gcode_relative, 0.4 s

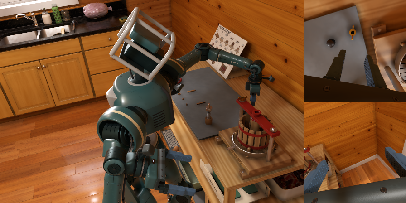R 353 -330 439, 87 39 -31, 41 -91 0, 110. L 409 504 157, -1 0 -100, 23 -97 0, 37. Base. Camera 550 -823 1047, -42 72 -55, 89 44 -10

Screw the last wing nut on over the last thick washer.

T2 G91 G1 X11.7 Y14.1 Z-57.9 A0.0 B0.0 C4.3 S36.7
